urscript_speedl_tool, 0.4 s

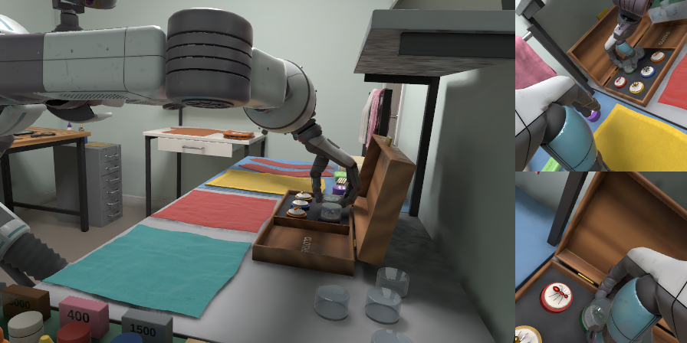R 213 260 907, 0 100 -1, 98 0 -21, 42, tips 21 25 153, 30 87 155, 6 88 154. L 87 129 1217, 0 100 0, -74 0 68, 119, tips 22 14 152, 30 -130 154, 6 -130 154. Camera 1096, 1 22 98, 100 -6 0

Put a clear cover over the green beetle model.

speedl(in_tool([0.000, 0.000, 0.003, 0.00, 0.00, 0.00]), a=5) # right
rq_move(160) # right
set_thumb([-0.002, -0.026, 0.003]) # right
set_index([0.001, 0.018, 0.003]) # right
set_middle([0.000, 0.010, 0.002]) # right
speedl(in_tool([0.000, 0.000, 0.000, 0.00, 0.00, 0.00]), a=5) # left
rq_move(0) # left
set_thumb([0.000, 0.000, 0.000]) # left
set_index([0.000, 0.000, 0.000]) # left
set_middle([0.000, 0.000, 0.000]) # left
